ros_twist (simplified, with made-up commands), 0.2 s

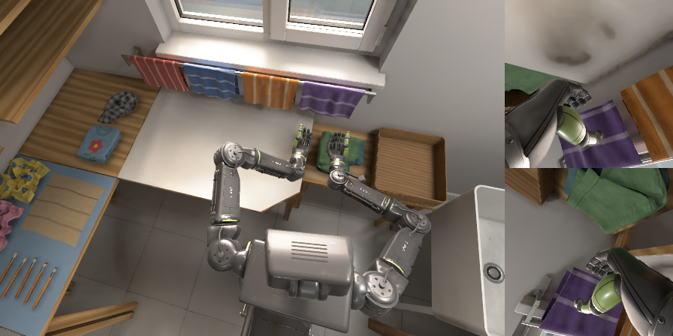R 638 -115 926, 91 -4 41, 41 12 -90, 60, tips 15 9 124, 21 84 125, 4 85 126, -12 85 122, -27 87 109. L 635 69 919, 92 3 39, -39 12 91, 60, tips 15 -9 124, 21 -84 125, 4 -84 125, -12 -85 122, -28 -87 109. Base. Camera 24 72 1887, 36 16 -92, 25 -97 -7

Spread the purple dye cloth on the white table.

right_twist: {linear: {x: 0.052, y: 0.016, z: -0.015}, angular: {x: -0.33, y: -0.28, z: -0.05}}
right_gripper: {position: 0.060}
right_thumb: {thumb_x: 0.000, thumb_y: 0.000, thumb_z: 0.000}
right_index: {index_x: 0.000, index_y: 0.000, index_z: 0.000}
right_middle: {middle_x: 0.000, middle_y: 0.000, middle_z: 0.000}
right_ring: {ring_x: 0.000, ring_y: 0.000, ring_z: 0.000}
right_little: {little_x: 0.000, little_y: 0.000, little_z: 0.000}
left_twist: {linear: {x: 0.046, y: -0.003, z: -0.007}, angular: {x: 0.36, y: -0.33, z: 0.04}}
left_gripper: {position: 0.060}
left_thumb: {thumb_x: 0.000, thumb_y: 0.000, thumb_z: 0.000}
left_index: {index_x: 0.000, index_y: 0.000, index_z: 0.000}
left_middle: {middle_x: 0.000, middle_y: 0.000, middle_z: 0.000}
left_ring: {ring_x: 0.000, ring_y: 0.000, ring_z: 0.000}
left_little: {little_x: 0.000, little_y: 0.000, little_z: 0.000}
cmd_vel: {linear: {x: 0.000, y: 0.000}, angular: {z: 0.00}}
